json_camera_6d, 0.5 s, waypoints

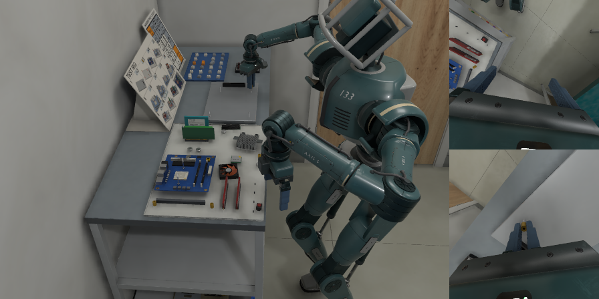R 122 -299 2015, 4 79 62, -60 51 -62, 12. L 135 108 1155, 4 79 62, 25 59 -77, 110. Base. Camera 1916, -4 -79 -62
{"right": {"position": [0.122, -0.299, 2.015], "rotation": [0.801, 0.342, -0.491, -0.597, 0.513, -0.617], "gripper": 0.012}, "left": {"position": [0.135, 0.108, 1.155], "rotation": [0.967, -0.187, 0.174, 0.251, 0.588, -0.769], "gripper": 0.110}, "base": [0.000, 0.000, 0.000]}

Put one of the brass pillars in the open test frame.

{"right": {"position": [0.122, -0.294, 2.019], "rotation": [0.807, 0.341, -0.483, -0.590, 0.522, -0.617], "gripper": 0.000}, "left": {"position": [0.136, 0.108, 1.155], "rotation": [0.967, -0.186, 0.174, 0.251, 0.588, -0.769], "gripper": 0.110}, "base": [0.000, 0.000, 0.001]}
